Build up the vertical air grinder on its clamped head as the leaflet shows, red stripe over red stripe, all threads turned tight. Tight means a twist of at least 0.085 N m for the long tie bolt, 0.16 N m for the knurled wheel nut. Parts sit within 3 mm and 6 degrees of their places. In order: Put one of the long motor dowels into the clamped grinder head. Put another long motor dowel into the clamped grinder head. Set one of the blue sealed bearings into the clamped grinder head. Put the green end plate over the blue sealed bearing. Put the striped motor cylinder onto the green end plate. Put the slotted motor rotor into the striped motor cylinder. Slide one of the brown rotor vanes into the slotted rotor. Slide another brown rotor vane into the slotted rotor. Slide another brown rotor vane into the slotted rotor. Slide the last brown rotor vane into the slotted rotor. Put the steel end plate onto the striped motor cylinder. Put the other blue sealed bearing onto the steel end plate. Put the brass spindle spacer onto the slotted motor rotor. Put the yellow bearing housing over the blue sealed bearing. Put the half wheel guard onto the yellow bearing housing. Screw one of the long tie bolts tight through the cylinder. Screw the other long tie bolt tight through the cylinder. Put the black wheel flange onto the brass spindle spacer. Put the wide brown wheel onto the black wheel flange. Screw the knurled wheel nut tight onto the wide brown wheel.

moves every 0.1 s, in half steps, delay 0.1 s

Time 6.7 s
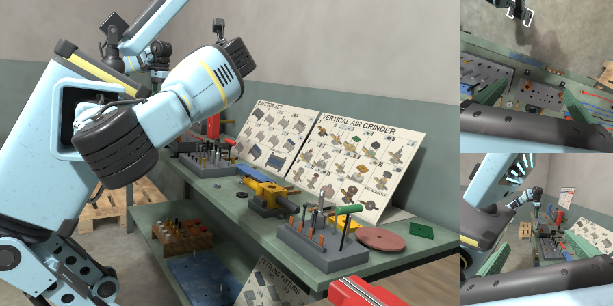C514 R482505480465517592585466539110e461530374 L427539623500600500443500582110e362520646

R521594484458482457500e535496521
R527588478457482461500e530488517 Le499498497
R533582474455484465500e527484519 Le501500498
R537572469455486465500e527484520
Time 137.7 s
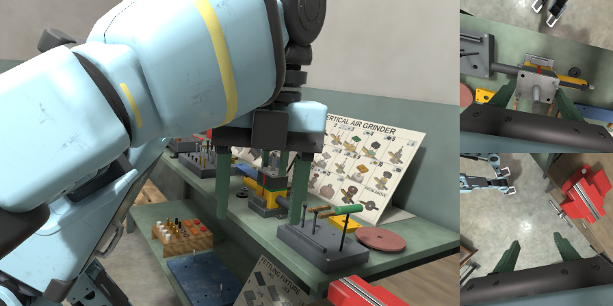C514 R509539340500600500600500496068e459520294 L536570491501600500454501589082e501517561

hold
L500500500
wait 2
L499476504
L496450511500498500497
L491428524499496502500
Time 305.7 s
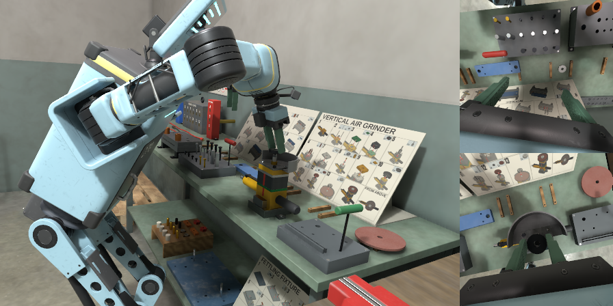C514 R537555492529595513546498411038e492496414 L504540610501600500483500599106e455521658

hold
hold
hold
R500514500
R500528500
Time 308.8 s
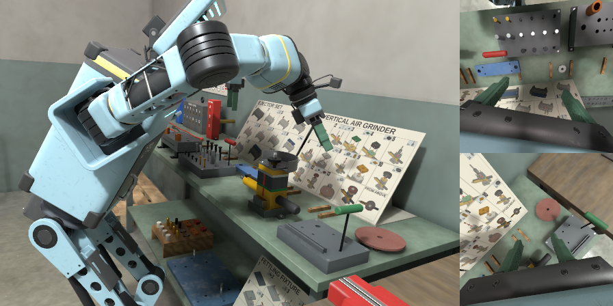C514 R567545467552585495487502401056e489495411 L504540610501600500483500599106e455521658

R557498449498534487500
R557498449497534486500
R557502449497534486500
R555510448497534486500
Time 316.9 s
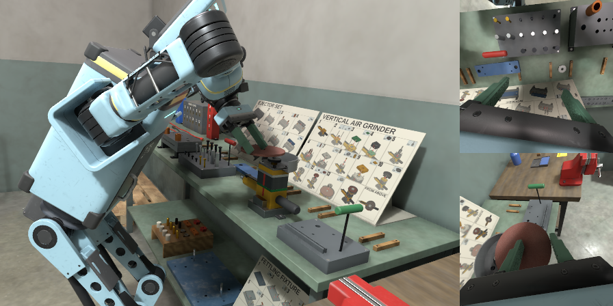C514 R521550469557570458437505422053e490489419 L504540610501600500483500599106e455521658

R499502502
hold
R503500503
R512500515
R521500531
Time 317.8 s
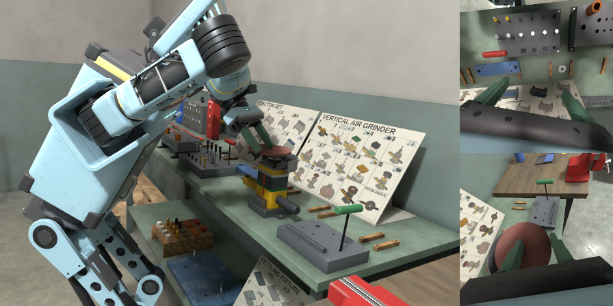C514 R528551479557571458437504422053e494490427 L504540610501600500483500599106e455521658

R521508529
R511514517
R504510506
hold
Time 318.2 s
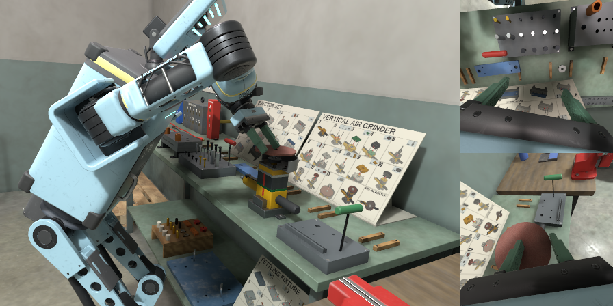C514 R532553484557571458437505422053e497491434 L504540610501600500483500599106e455521658

hold
hold
R499500497
hold
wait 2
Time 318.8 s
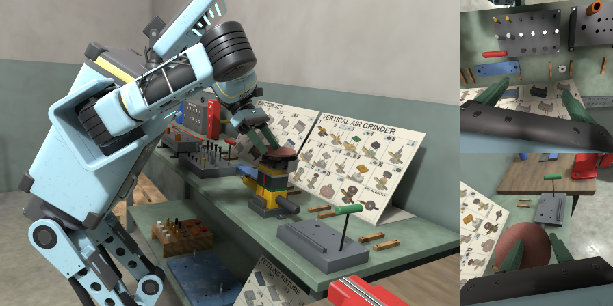C514 R532553484557571458437505422053e498492434 L504540610501600500483500599106e455521658

R499498502
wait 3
R500502500
R500506500
R499510502
R499510502
R500508500
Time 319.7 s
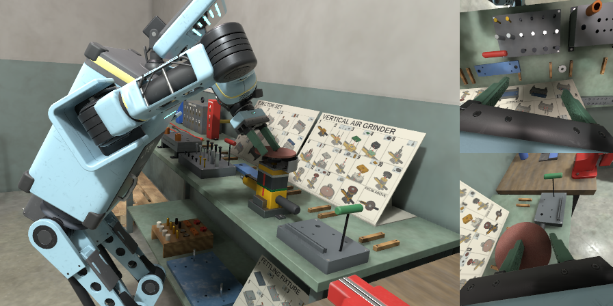C514 R532554484557571458437505422053e498492434 L504540610501600500483500599106e455521658

hold
R500500500500500500500
hold
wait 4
R500500500499500502510
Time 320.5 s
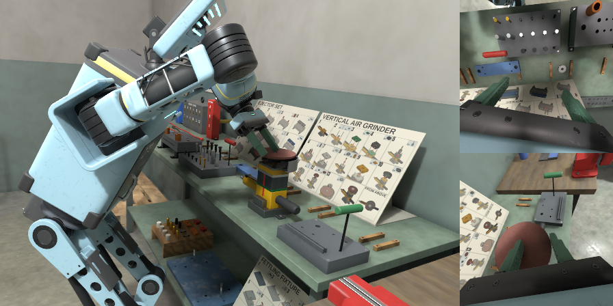C514 R532555484557570458437505422053e498492434 L504540610501600500483500599106e455521658

R500500500499500502505
hold
hold
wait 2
R501482498500500500503
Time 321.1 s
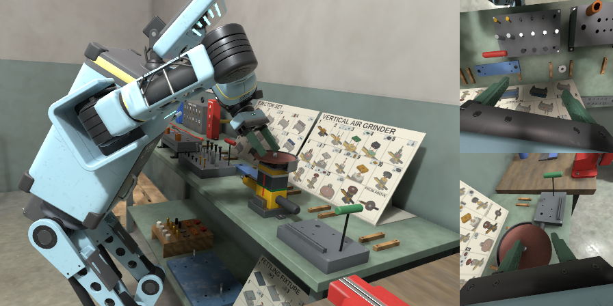C514 R532555484557571458437504422058e498492434 L504540610501600500483500599106e455521658

R501462498500500500504
R501456498
R500464500
R500480500
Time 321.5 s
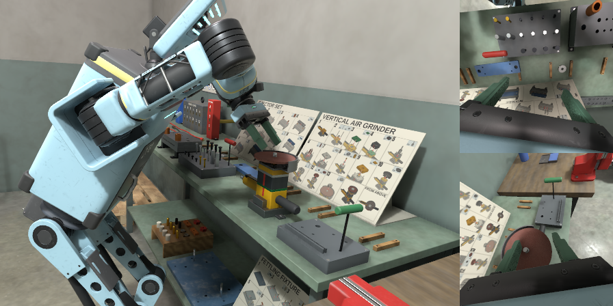C514 R532549484557571458437505422062e496490433 L504540610501600500483500599106e455521658

hold
R501500498
hold
hold
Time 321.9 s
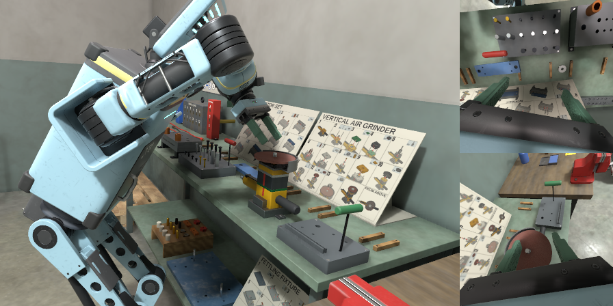C514 R532546484557571458437504422062e496489433 L504540610501600500483500599106e455521658

hold
R492490482505500504500 L497514508500482500497
R480482461507500509500 L496528516500462500495
R466484434513500517500 L494536521500446500500
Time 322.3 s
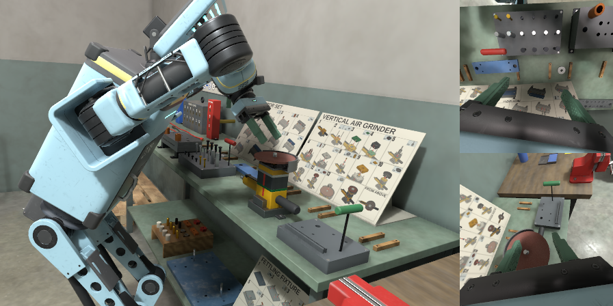C514 R531545481556573460437505422062e495489430 L504542611501600500474500596101e454522658

R456492416517500523500e451514389 L492542523498438499496
R453496406518500526500e439524382 L493546525498436499500
R453496408518500526500e433534386 L493546525500436500497
R453496408518500528500e428544393 L493546525500436500500
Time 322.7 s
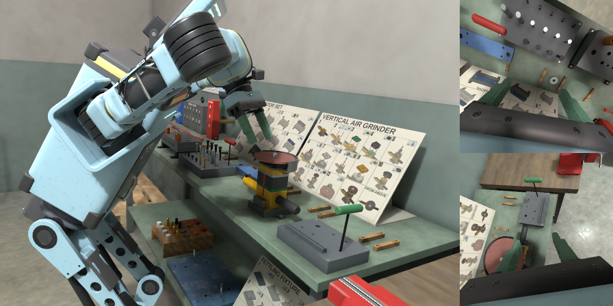C514 R521543463543585470437504423062e485492408 L502551616501600500434501575094e448527660

R451496407518500528500e422548403 L493544525500436500496
R451496407518502526500e419552413 L492546527500434500500
R451494407518502526500e419554426 L492546527498434499497
R453494408518500528500 L495544526498436499500
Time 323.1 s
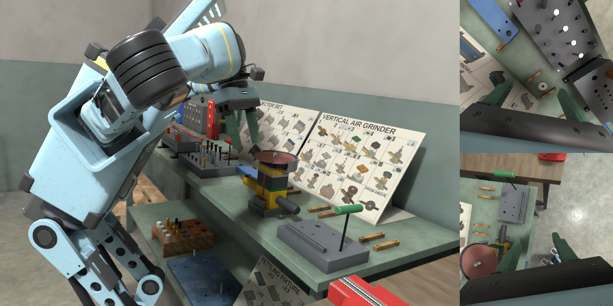C514 R511542443525595483436503423062e468502386 L501561622501600500406501534087e441532662

R452494410518500528500 L495546526500436500497
R456494416516500525500 L495546526500434500500
R461494426514500520500 L492546527500434500496
R469494444511500517500 L492544527500436500500e474518497
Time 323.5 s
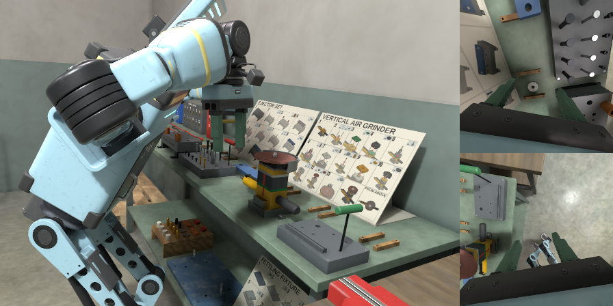C514 R501540424507600496436501423062e451514375 L500571627501600500401501486080e434536662

R480496463507502511500 L492544527500436500497e475520497
R492498482502502505500e495516496 L494546528500434500500
R498498493499500502500 L495546526500434500497
L493544525500438500500
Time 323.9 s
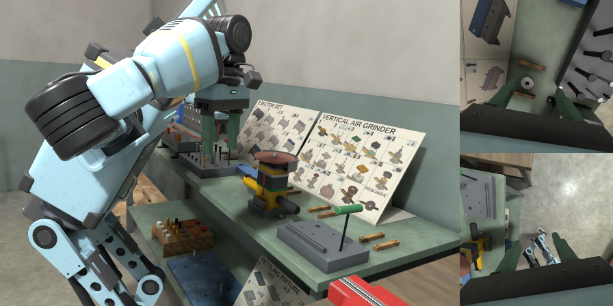C514 R497540417500600501436501423062e446520372 L498581633500600500420500440074e428540662

R502500501 L494542523500444500500
L495538519500460500500
L497530514500478500500
L498518506
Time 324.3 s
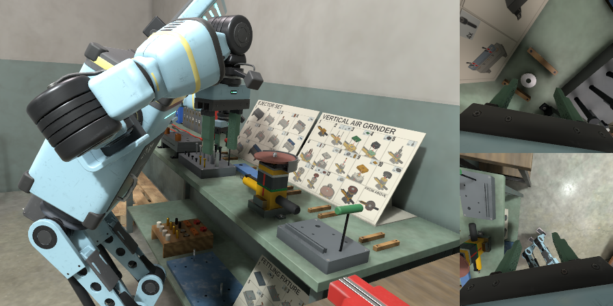C514 R497540417500600500436500423062e446520372 L497590638500600500446500416074e424540661

hold
hold
hold
L506516513501500498488
L509532522501500498485
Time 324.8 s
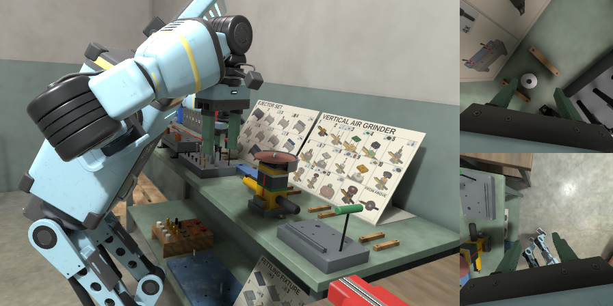C514 R497540417500600500436500423062e446520372 L497591638500600500447500415074e423541661

L508538518
L505534510
L503526503
L502516501
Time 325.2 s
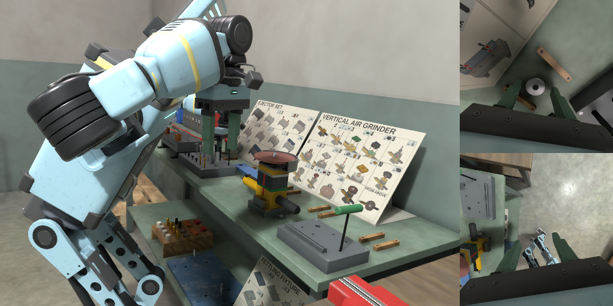C514 R497540417500600500436500423062e446520372 L498599642500600500447500415059e423540661

L500506500
L499502502498498499500
hold
L500502500500500500500
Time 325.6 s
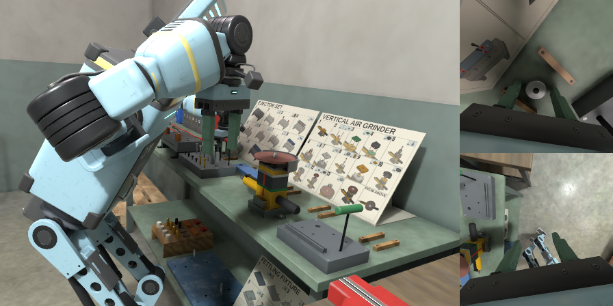C514 R497540417500600500436500423062e446520372 L499601642500600500448500415059e423540661

L500500500
L500498500
L500494500500500500460
L498494499500500500460
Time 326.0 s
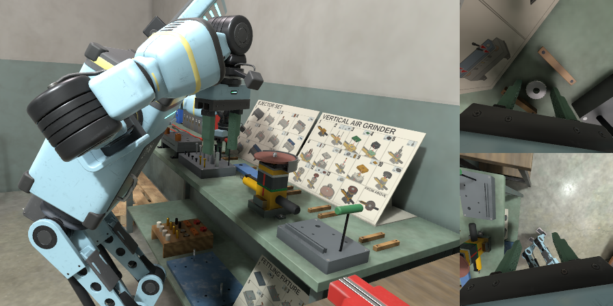C514 R497540417500600500436500423062e446520372 L499601642500600500448500415059e423540661

L500498500500500500460
L500500500500500500460
L500500500500500500490
L500500500500500500490
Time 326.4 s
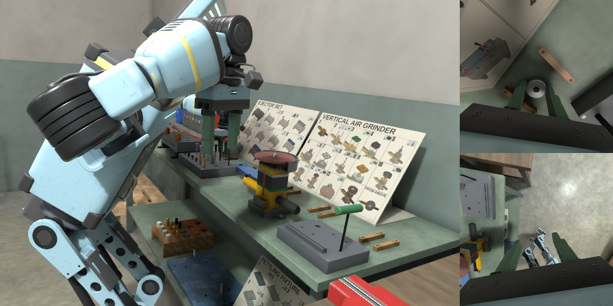C514 R497540417500600500436500423062e446520372 L499600642500600500448500415039e423540661

L500500500500500500490
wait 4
L502472494e503508499
L503444486
L506418479
L506402472
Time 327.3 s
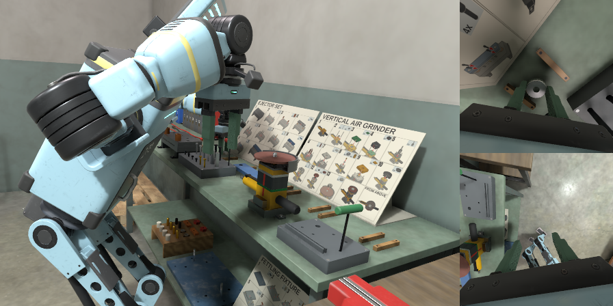C514 R497540418500600500436500423062e446520372 L499594641501600500448500415039e424541661

L507394469
L509396469
L511398464502498501500
L512402455500494500500
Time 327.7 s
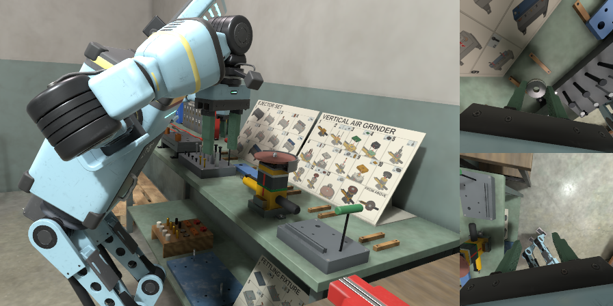C514 R497540417500600500436500423062e446520372 L500572634501600500447500415039e430537662

L514412437500488500500
L519428424500480500500
L522450410500474500500
L526468401499470502500e578450479
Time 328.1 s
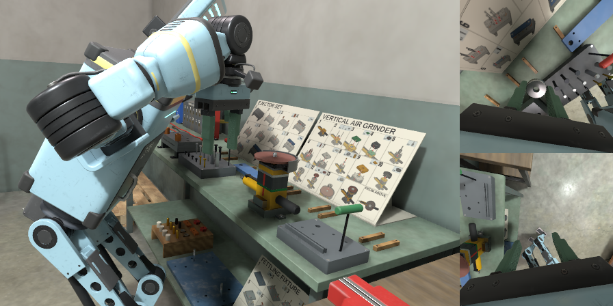C514 R497540417500600500436500423062e446520372 L503553621501600500455501411039e445530661

L526484394497468501500
L527494393498464499500
L527502393498464499500
L527500393500464500500
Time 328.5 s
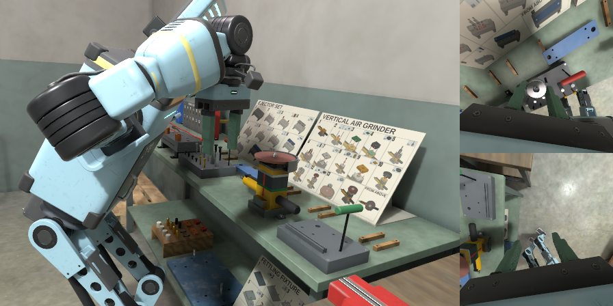C514 R497540417500600500436500423062e446520372 L509548599500600500478500402039e462519655

L527500393500464500500e580454444
L527500393498464499500e575452436
L528500393498464499500e572460431
L528500393498464499500e569462421
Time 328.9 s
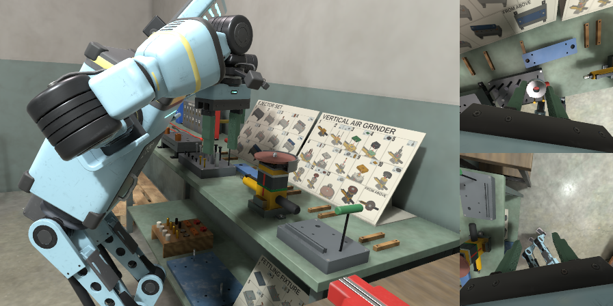C514 R497540417500600500436500423062e446520372 L514548575500600501504501400039e480510643

L526500394500464500500
L527498393501464498500
L527500393499464497500
L528500393498464499500
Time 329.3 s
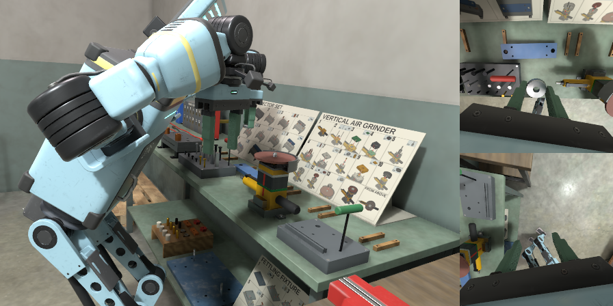C514 R497540417500600500436500423062e446520372 L520548552500600501531501405039e495502624

L528500395498464499500e538476401
L527500393498464499500e531476398
L527498393501464498500
L528498393500464500500
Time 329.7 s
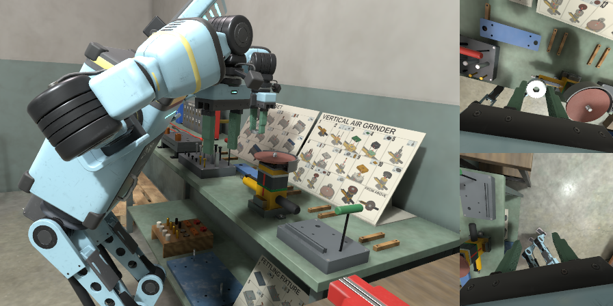C514 R497540417500600500436500423062e446520372 L526548529500600500555500417039e504497602

L528500395498464499500
L527500397499466497500
L526500401501468498500
L523504413500472500500
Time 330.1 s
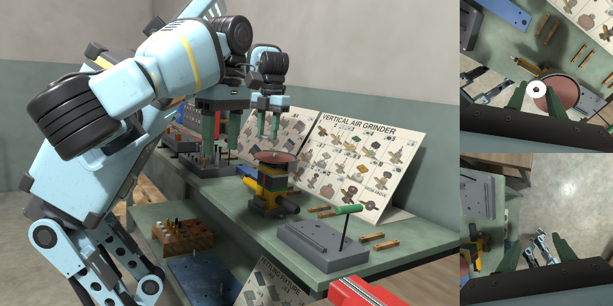C514 R497540417500600500436500423062e446520372 L532548505500600501575500434039e507496579

L518514440498480499500
L511522470
L505516491
L501506498500500500500
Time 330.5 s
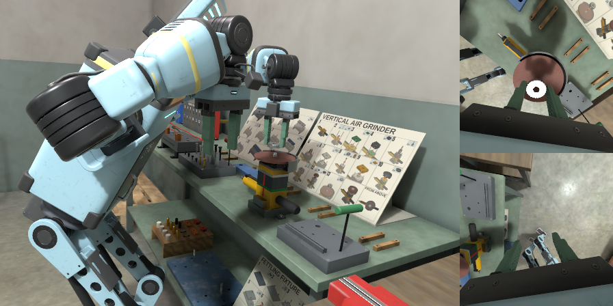C514 R497540417500600500436500423062e446520372 L535551491500600500584500446039e507499563

hold
hold
L503508503
L507514505501500498500
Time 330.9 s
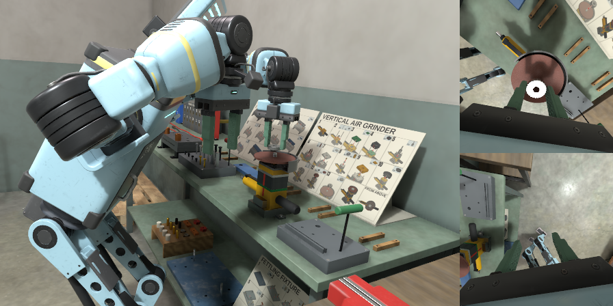C514 R497540417500600500436500423062e446520372 L535552491500600501584500446039e507499563

L506510502
hold
hold
hold
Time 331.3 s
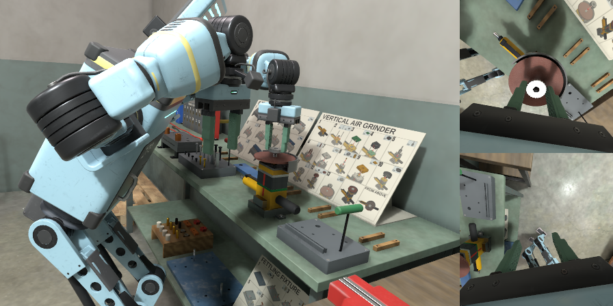C514 R497540417500600500436500423062e446520372 L536554491501600501584500446039e508500563

hold
L500504500
L500508500
L500510500
L500508500
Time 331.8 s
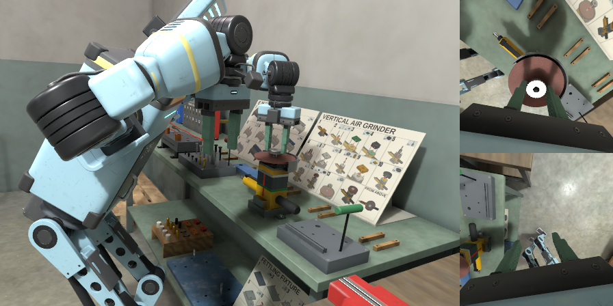C514 R497540417500600500436500423062e446520372 L536555491501600501584500446039e508500563

L500508500
L500508500
L500500500
hold
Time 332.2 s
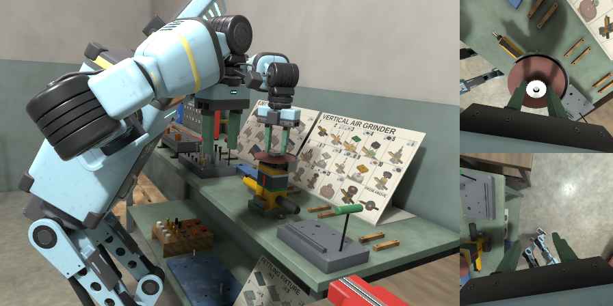C514 R497540417500600500436500423062e446520372 L536556491501600501584500446039e508501563

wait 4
L500500500500508500500
L500500500500548500500
L500500500500590500500
L500500500500612500500
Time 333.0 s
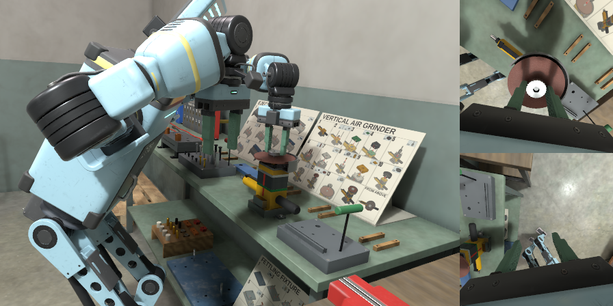C514 R497540417500600500436500423062e446520372 L536556491501600501575500434039e508502563

L500500500502610501500
L499498502502584501500
L499498502500556500500
L499498502502540501500
